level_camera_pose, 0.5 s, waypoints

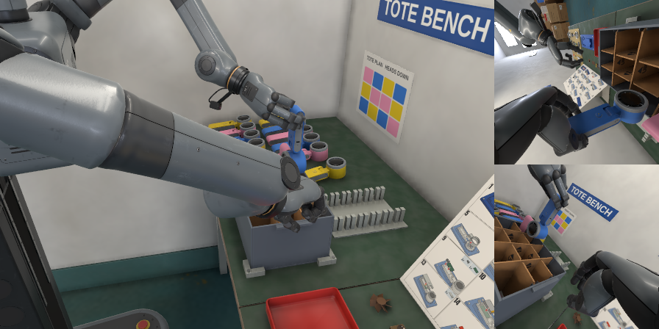R 99 439 552, 27 94 22, 74 -35 58, 18, tips 17 29 123, 25 64 124, 6 64 124, -13 41 66. L 105 335 796, 88 43 19, -20 -3 98, 34, tips 16 -22 124, 26 -72 125, 6 -72 124, -13 -42 57. Base. Camera 1403, 0 50 87, 100 1 0
R525610388527594522574465558018t500500500i500500500m500500500r500500500 L526584449588543519480497598034t500500500i500500500m500500500r500500500 B500500500

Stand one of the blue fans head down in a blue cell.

Rr500500499 L526600448588545517482498598019t504467489i499518495m500515495
